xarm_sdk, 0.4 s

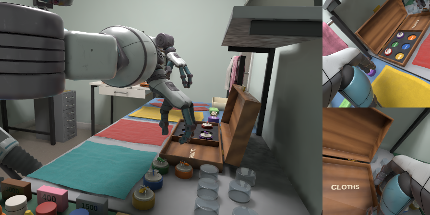R 673 -181 870, 1 1 -100, 75 -67 0, 61, tips 21 17 153, 30 99 155, 5 99 154. L 678 376 966, 0 0 -100, -77 64 0, 119, tips 22 14 152, 30 -130 154, 6 -130 154. Camera 648 -844 1096, -3 98 -22, 100 5 6
right.set_servo_cartesian([673.3, -180.6, 870.4, 179.9, -0.5, 48.3])
right.set_gripper_position(436)
right.move_thumb(21.1, 17.3, 153.2)
right.move_index(29.7, 98.7, 154.6)
right.move_middle(5.5, 98.7, 154.2)
left.set_servo_cartesian([678.4, 375.6, 966.3, -179.9, 0.2, -129.9])
left.set_gripper_position(850)
left.move_thumb(21.6, 13.5, 151.9)
left.move_index(29.9, -129.7, 153.6)
left.move_middle(5.8, -130.2, 154.5)

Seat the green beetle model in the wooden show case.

right.set_servo_cartesian([647.4, -237.5, 862.3, 180.0, 0.1, 35.6])
right.set_gripper_position(438)
right.move_thumb(21.2, 17.8, 153.2)
right.move_index(29.8, 98.7, 154.6)
right.move_middle(5.5, 98.1, 154.2)
left.set_servo_cartesian([678.4, 375.6, 966.6, -180.0, 0.2, -129.9])
